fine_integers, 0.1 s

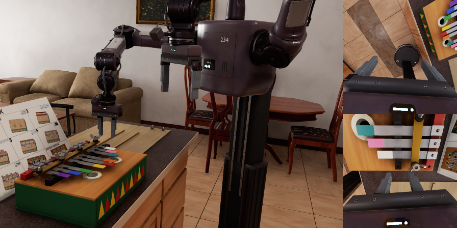R 449 -269 164, 0 0 -100, 61 -79 0, 42. L 477 185 410, 0 0 -100, 0 -100 0, 110. Base. Camera 1019 810 548, -62 -75 -24, -78 63 5
44865,-26896,16382,29690,10175,20,4198,47703,18470,41043,-31398,-8,28,11000,0,0,0

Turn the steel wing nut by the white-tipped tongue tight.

47170,-25502,16404,28923,12212,33,4184,47697,18531,41029,-31394,-2,9,11000,-12,0,5
